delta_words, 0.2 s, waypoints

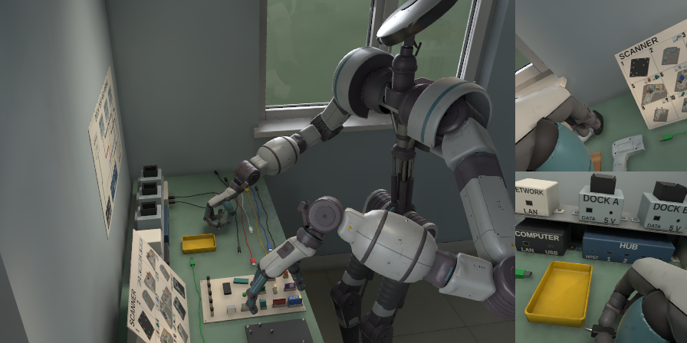R -150 1158 1613, 1 91 -41, -100 3 5, 0, tips 24 43 132, 27 71 135, 9 54 80. L 54 859 911, 0 100 0, 89 0 46, 119, tips 21 14 152, 30 -130 154, 6 -130 154. Base. Camera 1911, 0 49 87, 100 -1 0

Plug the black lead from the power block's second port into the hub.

R left 17 up 18 away 10 cw 7 open 1t501506498i501493497m500502499 L right 0 B500500500
